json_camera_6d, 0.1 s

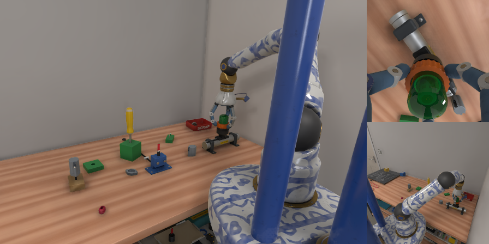R 178 5 1157, -4 94 35, -45 29 -84, 52, tips 0 -35 146, 29 16 146, -29 17 146. Base. Camera 506, 4 -94 -34
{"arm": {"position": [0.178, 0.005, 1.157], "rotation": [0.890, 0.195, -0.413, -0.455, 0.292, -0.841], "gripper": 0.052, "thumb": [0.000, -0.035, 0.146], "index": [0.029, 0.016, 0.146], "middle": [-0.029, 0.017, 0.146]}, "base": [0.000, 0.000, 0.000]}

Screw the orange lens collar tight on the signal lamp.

{"arm": {"position": [0.178, 0.006, 1.158], "rotation": [0.602, 0.304, -0.739, -0.798, 0.180, -0.576], "gripper": 0.037, "thumb": [0.000, -0.022, 0.142], "index": [0.014, 0.008, 0.140], "middle": [-0.014, 0.007, 0.140]}, "base": [0.000, 0.000, 0.000]}
